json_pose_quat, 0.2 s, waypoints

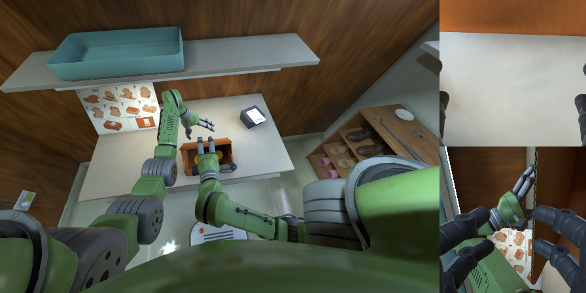R 396 0 297, 94 1 -34, -34 0 -94, 40, tips 18 -28 147, 18 28 146, -18 28 146, -18 -28 147. L 606 25 116, -1 -37 -93, 4 93 -37, 126, tips 19 74 146, 18 -74 147, -18 -74 147, -18 74 147. Base. Camera 100 -10 779, 51 -7 -86, -14 -99 0
{"right": {"position": [0.396, 0.000, 0.297], "rotation": [0.408, -0.580, 0.578, -0.403], "gripper": 0.040, "thumb": [0.018, -0.028, 0.147], "index": [0.018, 0.028, 0.146], "middle": [-0.018, 0.028, 0.146], "ring": [-0.018, -0.028, 0.147]}, "left": {"position": [0.606, 0.025, 0.116], "rotation": [0.002, -0.020, -0.982, 0.190], "gripper": 0.126, "thumb": [0.019, 0.074, 0.146], "index": [0.018, -0.074, 0.147], "middle": [-0.018, -0.074, 0.147], "ring": [-0.018, 0.074, 0.147]}, "base": [0.000, 0.000, 0.000]}

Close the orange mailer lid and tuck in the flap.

{"right": {"position": [0.402, -0.001, 0.285], "gripper": 0.031, "thumb": [0.018, -0.023, 0.147], "index": [0.018, 0.023, 0.146], "middle": [-0.018, 0.024, 0.146], "ring": [-0.018, -0.023, 0.147]}, "left": {"position": [0.607, 0.025, 0.116], "middle": [-0.018, -0.073, 0.147]}}
